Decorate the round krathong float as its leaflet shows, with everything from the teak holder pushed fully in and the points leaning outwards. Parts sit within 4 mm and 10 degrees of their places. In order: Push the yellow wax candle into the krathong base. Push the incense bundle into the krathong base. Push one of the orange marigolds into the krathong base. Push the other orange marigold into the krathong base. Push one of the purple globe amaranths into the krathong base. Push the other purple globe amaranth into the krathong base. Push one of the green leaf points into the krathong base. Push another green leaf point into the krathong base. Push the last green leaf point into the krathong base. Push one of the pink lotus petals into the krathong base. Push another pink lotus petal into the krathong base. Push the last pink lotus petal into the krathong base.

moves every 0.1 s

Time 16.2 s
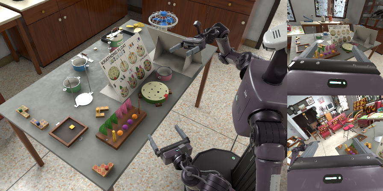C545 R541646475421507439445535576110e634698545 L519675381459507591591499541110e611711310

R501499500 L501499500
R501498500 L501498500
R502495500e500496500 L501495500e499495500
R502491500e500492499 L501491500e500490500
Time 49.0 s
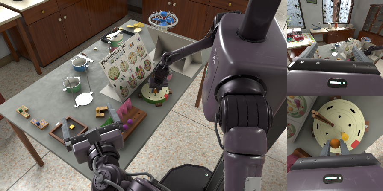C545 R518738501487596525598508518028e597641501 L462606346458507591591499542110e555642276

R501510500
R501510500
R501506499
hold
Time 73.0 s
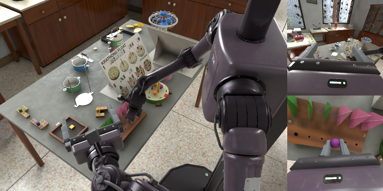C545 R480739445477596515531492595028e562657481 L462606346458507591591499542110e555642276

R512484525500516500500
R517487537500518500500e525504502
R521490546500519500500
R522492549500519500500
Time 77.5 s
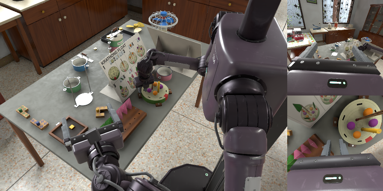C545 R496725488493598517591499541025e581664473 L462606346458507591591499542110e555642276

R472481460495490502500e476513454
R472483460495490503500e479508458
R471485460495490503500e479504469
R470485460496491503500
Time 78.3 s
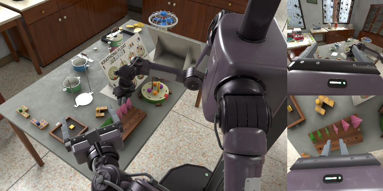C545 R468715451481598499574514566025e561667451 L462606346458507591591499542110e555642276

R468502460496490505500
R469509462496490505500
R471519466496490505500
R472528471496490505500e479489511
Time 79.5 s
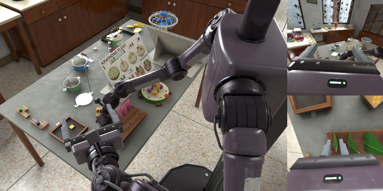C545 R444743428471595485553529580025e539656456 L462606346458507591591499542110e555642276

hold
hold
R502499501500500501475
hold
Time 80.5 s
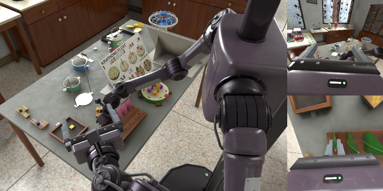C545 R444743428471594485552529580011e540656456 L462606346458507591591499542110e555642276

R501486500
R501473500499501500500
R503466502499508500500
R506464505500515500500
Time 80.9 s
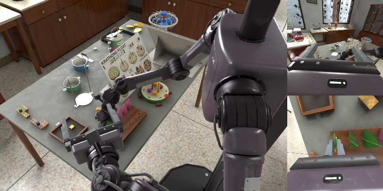C545 R444733428470594486556530577011e543658458 L462606346458507591591499542110e555642276

R512465510500518499500
R516468514500519499500e523512497
R522474519500519500500
R526480522500520500500
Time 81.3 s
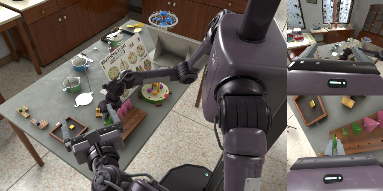C545 R451720433467594495576530558010e554664458 L462606346458507591591499542110e555642276

R528485524501520499500
R530490525501519499500
R531494525500519500500
R531496525500519500500
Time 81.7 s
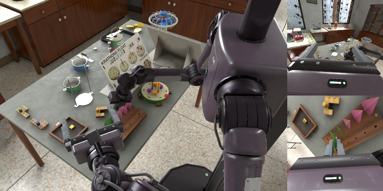C545 R464715444467594505590529533010e568667460 L462606346458507591591499542110e555642276

R531498525500519499500
R531500525500519499500
R531502525501519500500
R531503525501519500500
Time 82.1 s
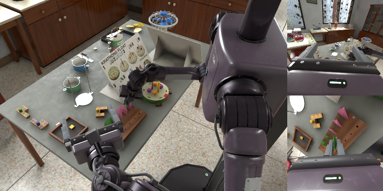C545 R477714454471595514596529506010e581667464 L462606346458507591591499542110e555642276

R532504525500519499500
R531505525500519499500
R531505525500518500500
R531506525500518500500
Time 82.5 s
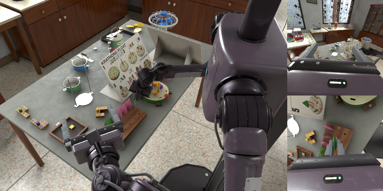C545 R491717465477595522593528478010e593665467 L462606346458507591591499542110e555642276

R531507524500519500500
R531507524500519500500
R531508524500519499500
R530508523500519499500
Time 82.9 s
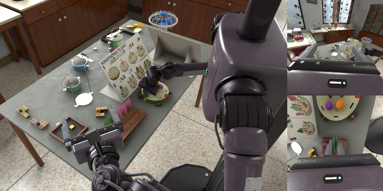C545 R503719475483595527585528455010e603662468 L462606346458507591591499542110e555642276

R530509524500519500500
R530510524501519500500
R530511523500519500500
R530512523500518500500
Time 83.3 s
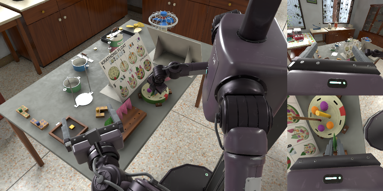C545 R517724486493595531566528430010e611659467 L462606346458507591591499542110e555642276

R528514521500518499500
R524515518500518499500
R515515511500514500500
R507515505500508500500
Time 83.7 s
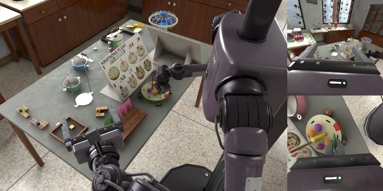C545 R527731493502595531546527415010e614659464 L462606346458507591591499542110e554642276

R502509502
hold
hold
hold
R501501500
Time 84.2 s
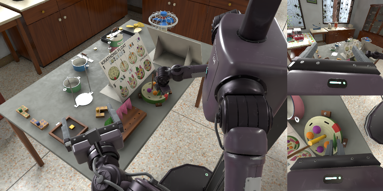C545 R528733494502595531544527414010e613659464 L462606346458507591591499542110e555642276

R501503500
R501505501
R501506501
R500508500
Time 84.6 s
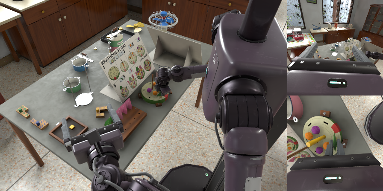C545 R528736494503595531544527414010e613659465 L462606346458507591591499542110e555642276

R501510500
R501510500
R501510500
R501506500
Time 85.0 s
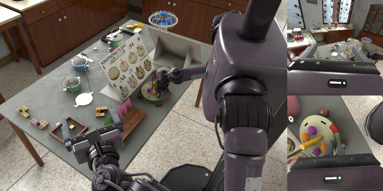C545 R528740494503595531544527414010e611659466 L462606346458507591591499542110e555642276

hold
hold
R501501501500500500515
hold
hold
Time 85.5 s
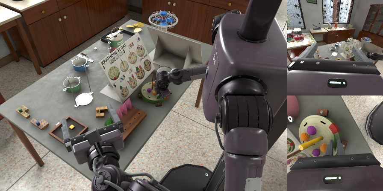C545 R528740494502595531544527414013e611659466 L462606346458507591591499542110e555642276

hold
hold
R501499500
hold
Re499498506
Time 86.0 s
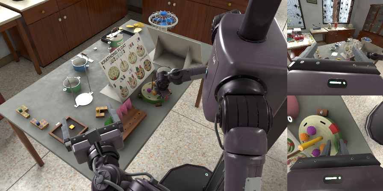C545 R528741494502595531544527414025e611659466 L462606346458507591591499542110e554642276

Re498496512
Re497496514
Re496496514
Re495496514
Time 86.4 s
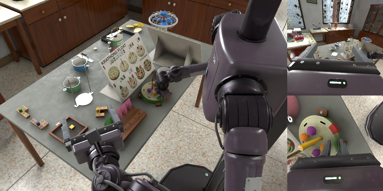C545 R528741494503595532544527414025e611657472 L462606346458507591591499542110e555642276

R500500500e494496514
Re493496515
Re492496516
Re491495516
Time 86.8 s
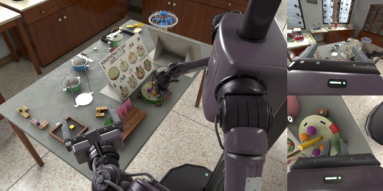C545 R528741494502595532544527414025e608655479 L462606346458507591591499542110e555642276

Re490494516
Re489493517
Re487493518
Re486492519
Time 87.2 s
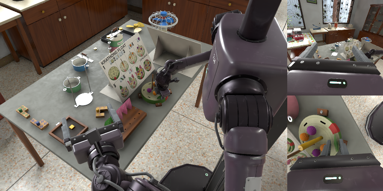C545 R528741494502595532544527414025e603651488 L462606346458507591591499542110e555642276

Re485490519
Re484489519
Re483488519
Re482487518
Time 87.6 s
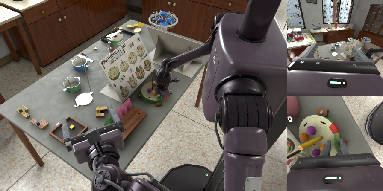C545 R528741494502595532544527414025e597646497 L462606346458507591591499542110e555642276

Re482487517
Re482487515
Re482487514
Re481487513
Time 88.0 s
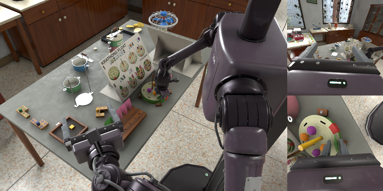C545 R528741494502595532544527414025e589640504 L462606346458507591591499542110e555642276

Re482487511
Re482487510
Re482488509
Re483489507
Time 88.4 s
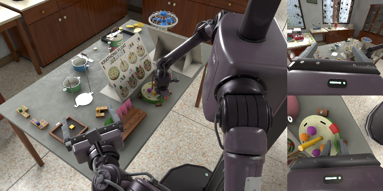C545 R528741494502595531544527414025e581634509 L462606346458507591591499542110e555642276

R501494498e487489506
R501485495
R500478492500501500500
R499473491499502501500
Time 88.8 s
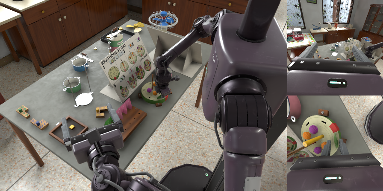C545 R527735492502595531543527414025e578630511 L462606346458507591591499542110e555642276

R493473488497505503500e495493504
R482476484494510504500e489498500
R471479480493513505500
R463481476492514506500
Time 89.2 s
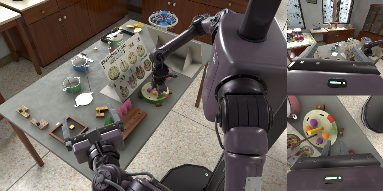C545 R520724485500597524530523407025e575629511 L462606346458507591591499542110e555642276

R460483474492514506500e472508492
R459483473492513505500e467504492
R458484473491513504500e468507488
R458486474491514504500e470509485
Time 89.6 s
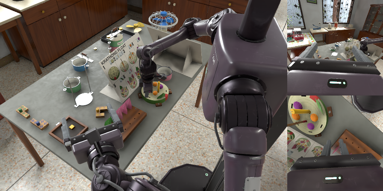C545 R503718475496599513511514402025e562632507 L462606346458507591591499542110e555642276

R457488473491514504500e467503486
R457490472491514504500e464495487
R457492473491514503500e463491487
R457496473491514503500e466496482
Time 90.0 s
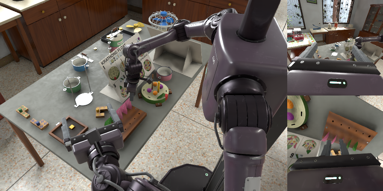C545 R481713461492600499485498401025e547631501 L462606346458507591591499542110e555642276

R457501472491514502500
R459508471491514502500
R462516472490514502500
R467525474490514502500
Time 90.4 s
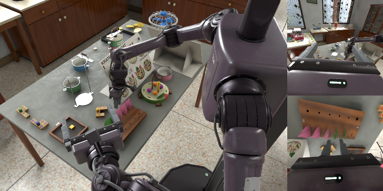C545 R462717448489598487465484408025e535634490 L462606346458507591591499542110e555642276

R474533478491513501500
R483538482490513501500
R489538487492510501500
R494535491
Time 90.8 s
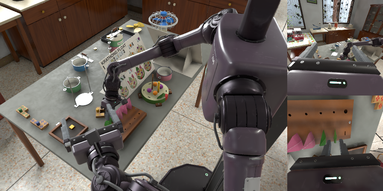C545 R453733440485596476448472419025e531640477 L462606346458507591591499542110e555642276

R497528494499501501500
R499521496
R500514498
hold
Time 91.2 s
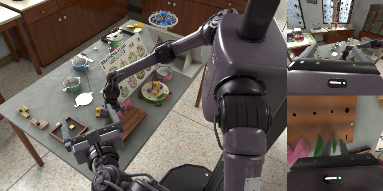C545 R451743437484596475448471420025e527642469 L462606346458507591591499542110e555642276

hold
R502499501
hold
R501499500500500500475
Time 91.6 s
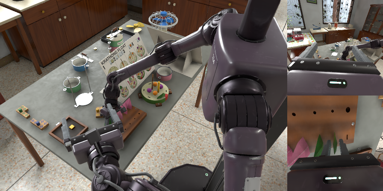C545 R451743437484596475448471420025e528642469 L462606346458507591591499542110e555642276

hold
hold
hold
hold
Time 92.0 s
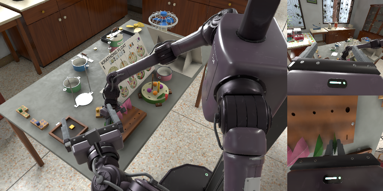C545 R451743437484596476448471420011e527642468 L462606346458507591591499542110e555642277

hold
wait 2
R502487500
R502474501500499500500
R503467502500492500500
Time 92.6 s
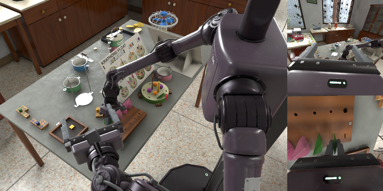C545 R451738437484596476448471419010e529641472 L462606346458507591591499542110e555642277

R505466504500485500500e493484514
R506467507500482500500
R509470511500481499500
R512473516500480499500
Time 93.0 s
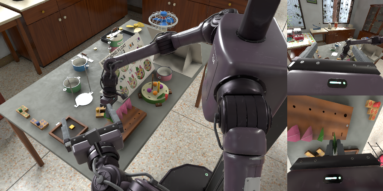C545 R453723440491596473471471409010e528635480 L462606346458507591591499542110e555642276

R515476521500481500500
R517481524499481500500
R518485526499481499500
R519489528500481499500
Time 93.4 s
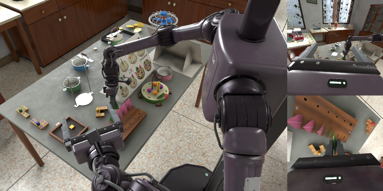C545 R459716449498596471495471404010e529630487 L462606346458507591591499542110e555642276

R519492528500481500500e502486513
R519494528500481500500e501483513
R519496529500482500500e500481512
R520499529500482500500e500481511
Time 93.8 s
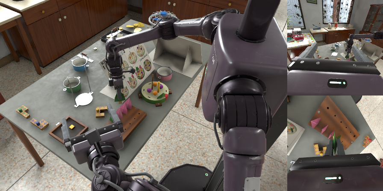C545 R468712463508596472526471408010e531623494 L462606346458507591591499542110e555642276

R520500529501481500500e498483508
R520502529501481500500e497484506
R519503529500481500500e498483505
R519503529500482500500e499488504
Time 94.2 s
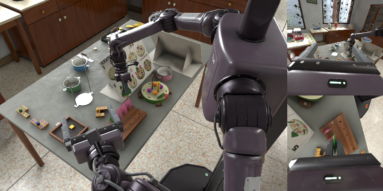C545 R476713476515596476552471420010e532615499 L462606346458507591591499542110e555642276

R520504529500482500500
R520506529500481500500
R519507528500481500500
R519507528501481500500
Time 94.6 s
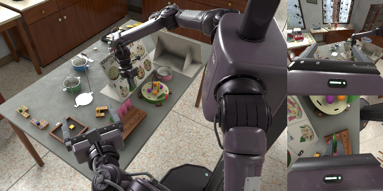C545 R484716488522596481573471438010e534613501 L462606346458507591591499542110e555642276

R519508528501481500500
R518509528500481500500
R518511527500482500500
R518513526501482500500
